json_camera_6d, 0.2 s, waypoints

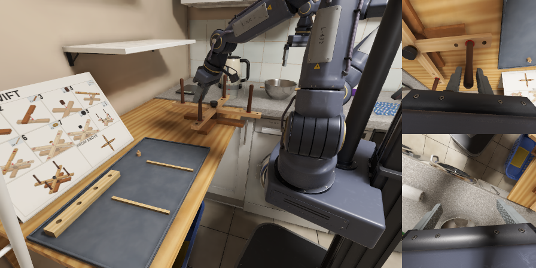R 456 -338 952, 1 88 47, -99 8 -13, 110. L -8 -139 771, -36 68 64, -57 39 -73, 29. Base. Camera 401, -1 -89 -46
{"right": {"position": [0.456, -0.338, 0.952], "rotation": [0.152, 0.461, -0.875, -0.988, 0.077, -0.131], "gripper": 0.110}, "left": {"position": [-0.008, -0.139, 0.771], "rotation": [0.742, 0.622, -0.249, -0.567, 0.386, -0.727], "gripper": 0.029}, "base": [0.000, 0.000, 0.000]}

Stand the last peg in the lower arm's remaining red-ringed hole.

{"right": {"position": [0.456, -0.337, 0.952], "rotation": [0.152, 0.461, -0.874, -0.988, 0.077, -0.131], "gripper": 0.110}, "left": {"position": [-0.008, -0.139, 0.771], "rotation": [0.742, 0.623, -0.248, -0.568, 0.388, -0.726], "gripper": 0.031}, "base": [0.000, 0.000, -0.001]}
